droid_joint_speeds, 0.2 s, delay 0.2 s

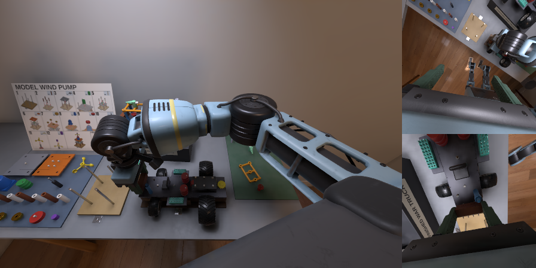R joints 111 0 -91 83 -96 88 13, 460 78 105, 0 0 -100, -94 34 0, 55. L joints 157 46 -84 105 -50 114 -110, 367 225 464, 0 0 -100, 0 -100 0, 110. Torso joints 409. Base. Head -20 45. Camera 189 -28 537, 67 -24 -71, -34 -94 0

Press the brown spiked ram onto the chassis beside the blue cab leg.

[-0.03, -0.02, -0.03, -0.03, -0.02, -0.01, -0.01, 0.59, 0.00, 0.00, 0.00, 0.00, 0.00, 0.00, 0.00, 0.00, 0.000, 0.000, 0.000, 0.00, 0.00, 0.00]
